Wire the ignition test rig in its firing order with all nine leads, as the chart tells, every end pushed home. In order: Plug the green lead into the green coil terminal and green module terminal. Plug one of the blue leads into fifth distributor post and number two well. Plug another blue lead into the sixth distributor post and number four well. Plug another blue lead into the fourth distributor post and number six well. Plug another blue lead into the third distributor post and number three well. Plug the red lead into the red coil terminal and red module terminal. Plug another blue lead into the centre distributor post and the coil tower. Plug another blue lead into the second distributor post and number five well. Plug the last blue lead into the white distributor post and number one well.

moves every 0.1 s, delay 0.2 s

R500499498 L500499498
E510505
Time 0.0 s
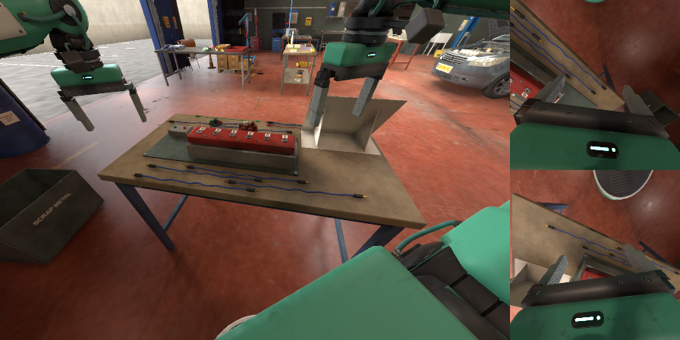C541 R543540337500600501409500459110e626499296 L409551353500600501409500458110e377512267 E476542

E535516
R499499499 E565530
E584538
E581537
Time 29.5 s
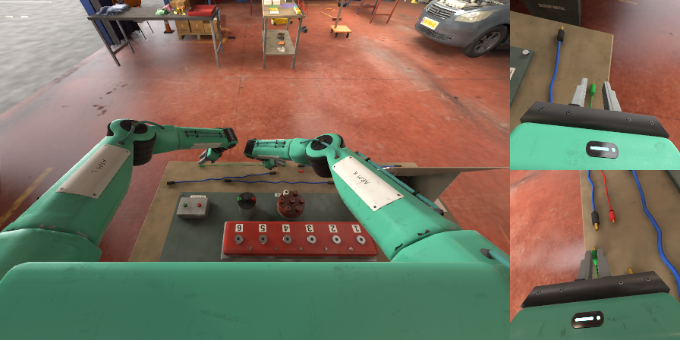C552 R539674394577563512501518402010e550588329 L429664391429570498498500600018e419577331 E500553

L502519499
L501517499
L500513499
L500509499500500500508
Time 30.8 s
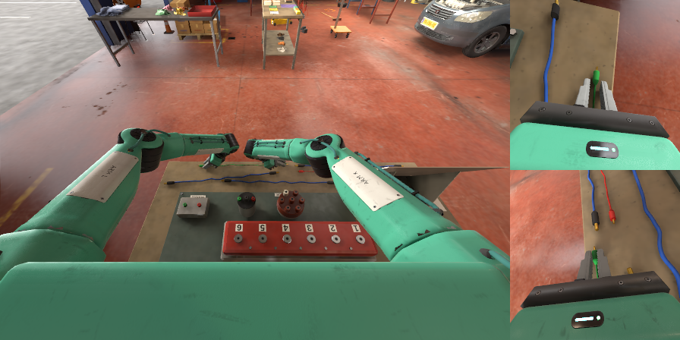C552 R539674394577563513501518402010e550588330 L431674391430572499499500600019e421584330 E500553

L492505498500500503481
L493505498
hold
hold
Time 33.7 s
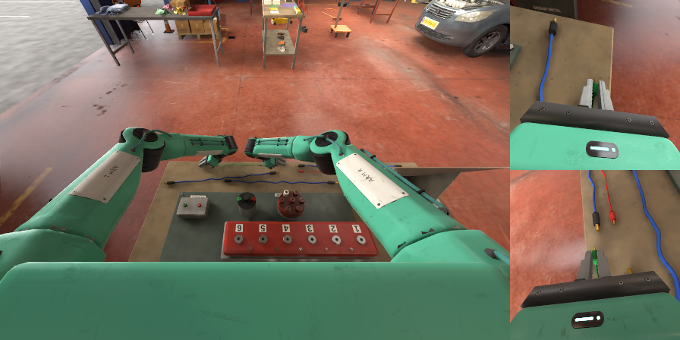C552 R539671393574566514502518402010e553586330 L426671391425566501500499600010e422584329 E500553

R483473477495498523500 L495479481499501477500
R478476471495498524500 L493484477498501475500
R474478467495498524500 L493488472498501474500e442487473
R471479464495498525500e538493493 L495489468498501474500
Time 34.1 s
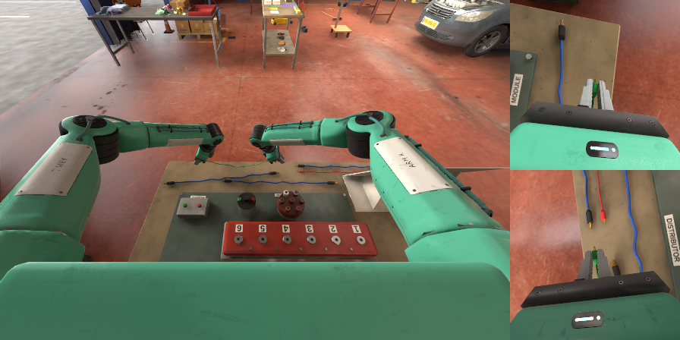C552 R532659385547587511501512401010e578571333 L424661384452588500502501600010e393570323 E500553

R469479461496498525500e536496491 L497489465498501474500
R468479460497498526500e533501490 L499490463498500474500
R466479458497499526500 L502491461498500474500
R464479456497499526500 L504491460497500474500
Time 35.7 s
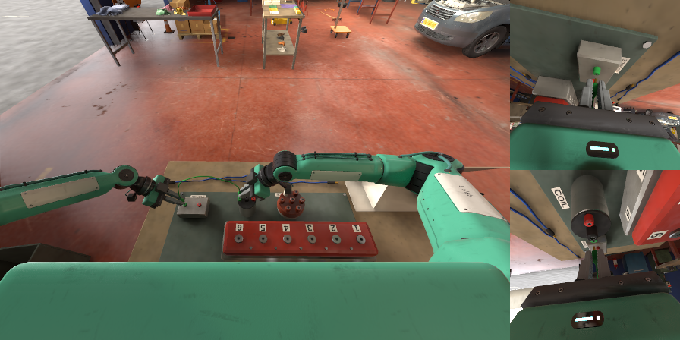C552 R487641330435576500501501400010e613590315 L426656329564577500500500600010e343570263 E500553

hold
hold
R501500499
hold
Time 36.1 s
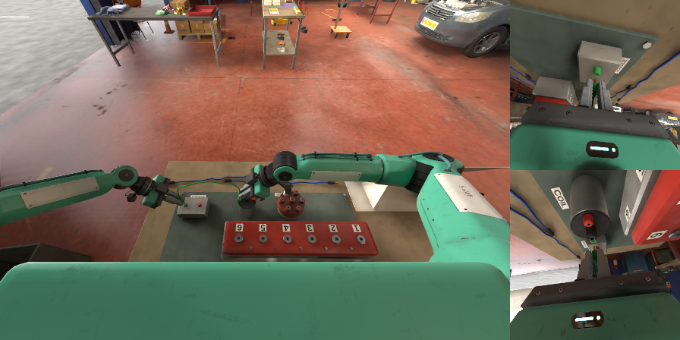C552 R487641330436577500501501400010e613590316 L426656329564577500500500600010e343570263 E500553

R501500499
hold
hold
R501503499 L501502499501500499500e501500503
R501508499 L500505499e501499504
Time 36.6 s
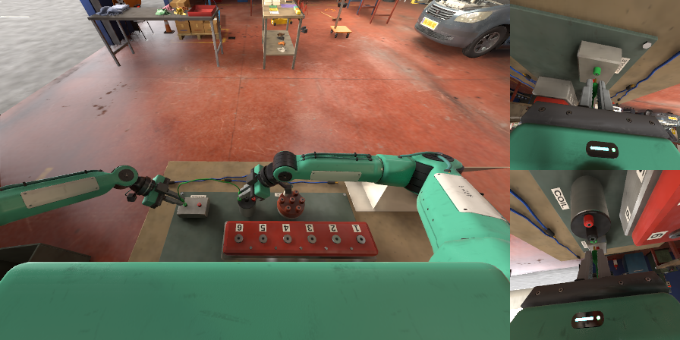C552 R487641330436577500501501400010e613590316 L426656329563577500500500600010e343570263 E500553

R501509500500501500500 L500507499501499500500
R501507500 L501506500
R500505499 L501505499
R500507499 L501505499
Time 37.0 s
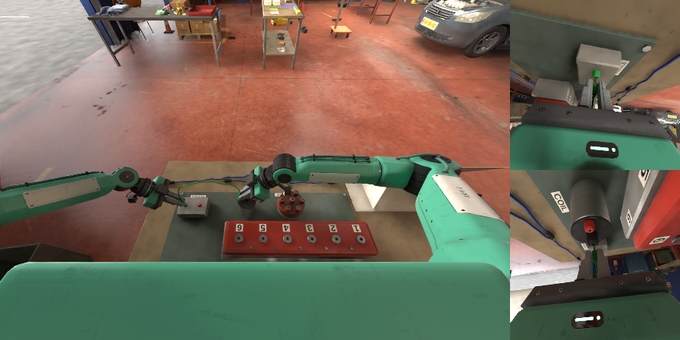C552 R487644330436577500500501400010e613591315 L425659329564577501500499600010e343570264 E500553

hold
L501503499
hold
hold
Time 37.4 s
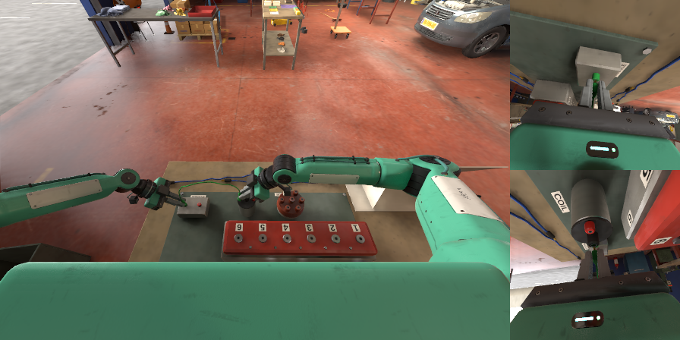C552 R486645331435576501500501400010e613592315 L425660330564577502499499600010e343571265 E500553

R500504499
R501502499
hold
R502502498
hold
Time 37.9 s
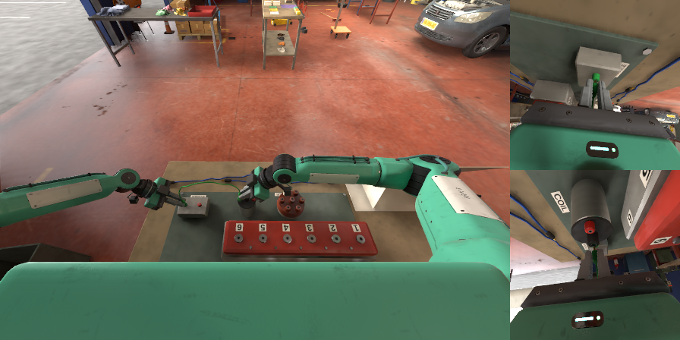C552 R486644331435576501500501400010e613592315 L426660330565576501499499600010e343571265 E500553

R501502497
R500502498
R499502499
R500502499
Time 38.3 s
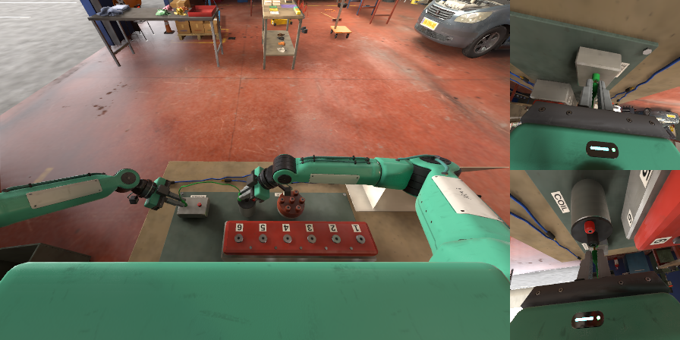C552 R486644330435576501500501400010e613592315 L425660329564576501499499600010e343571264 E500553

R501503500
hold
R502503499
R501504499
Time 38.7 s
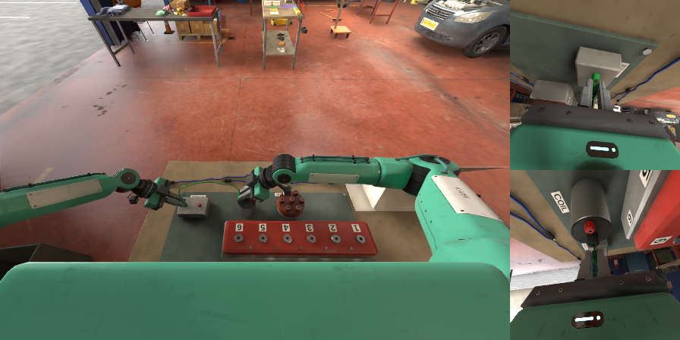C552 R486644331435576500500501400010e613592315 L425660330564577501499499600010e343571265 E500553

R501506499
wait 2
R501499499
R501493498
R501492498
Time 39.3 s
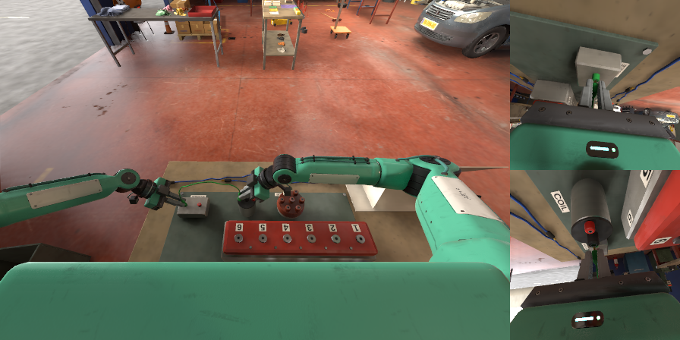C552 R486644331435576501500501400010e613592315 L425660330564577501499499600010e343571265 E500553

R501496499
hold
hold
R500501499
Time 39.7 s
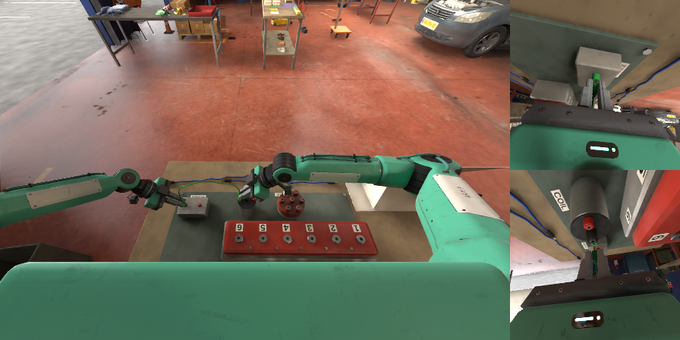C552 R486643330436577501500501400010e613591316 L425660329564576501499499600010e343571264 E500553

R499502499
R499502499
R500502499
R501504499
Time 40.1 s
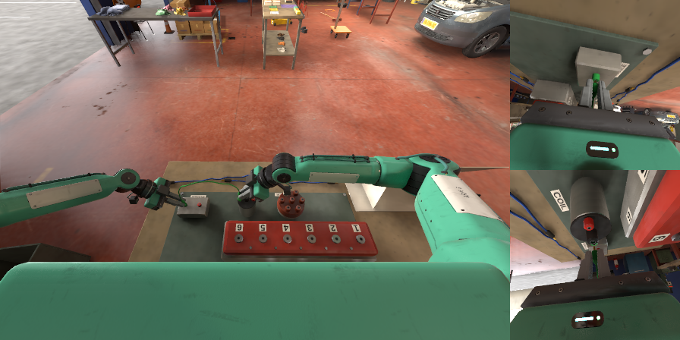C552 R486643330436577501500501400010e613591316 L426660329564576501499499600010e343571264 E500553

R501506499
R501506499
R501506499
R501505499
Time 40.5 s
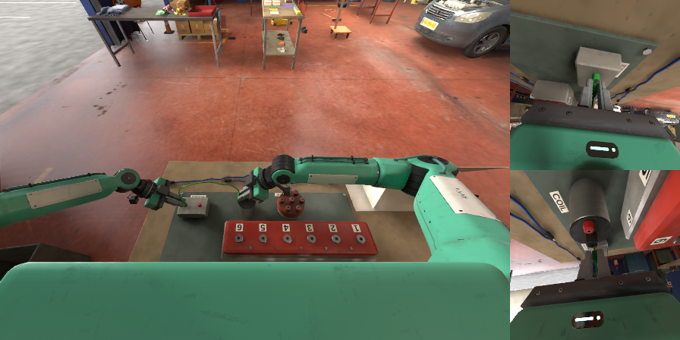C552 R486645330436576500500501400010e612592315 L426660329564577501499499600010e343571264 E500553

hold
hold
R501506499 L501505499
R501508499 L501507499
R501510499 L501509499
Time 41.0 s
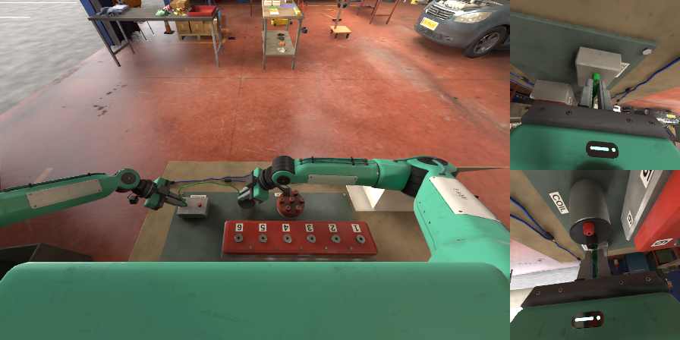C552 R486646330435576501500501400010e612593315 L425660330564576501499499600010e343571265 E500553

R501511499 L501510499
hold
R501508499
hold
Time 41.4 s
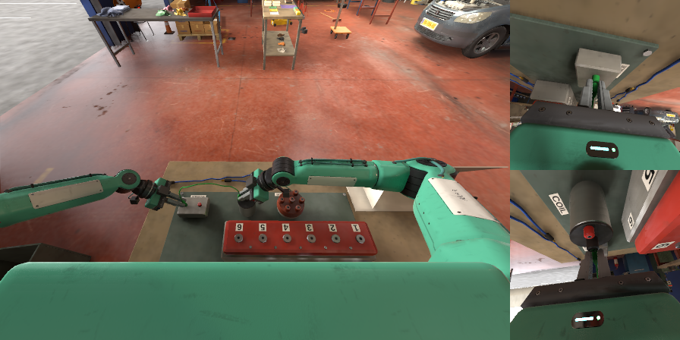C552 R486647331435576501500501400010e612594315 L425661330565576501499499600011e343572265 E500553

hold
R501504499e498496503 L501503499
R501500499 L501499498
R502499498 L500498498
hold
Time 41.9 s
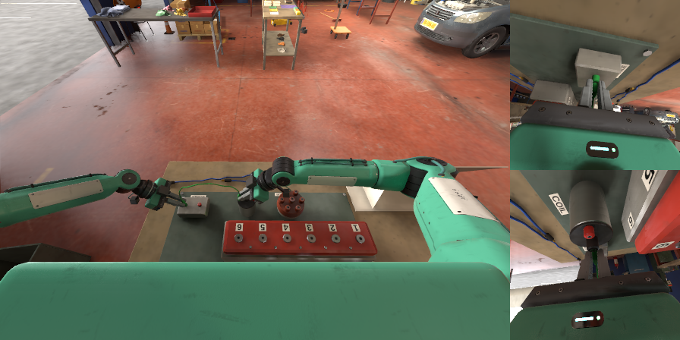C552 R486647330435576501500501400010e612593315 L425661330565576501499499600011e343572265 E500553

hold
hold
L501498499500501500510
L501498499500501500507
hold
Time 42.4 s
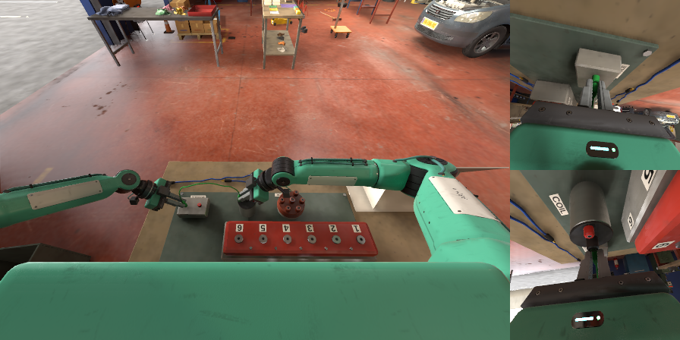C552 R486647329436576501500501400010e612593315 L426661329564577501499499600011e343571264 E500553

hold
hold
L501498499
L501497499
hold
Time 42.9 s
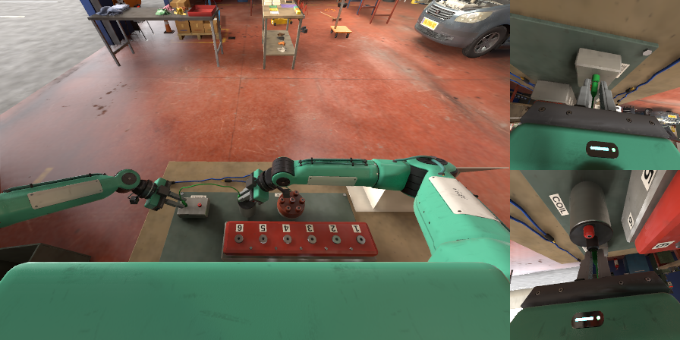C552 R486647330436577501500501400010e613593315 L426661329564577501500499600018e343571264 E500553

hold
L501499499500500500483
hold
hold
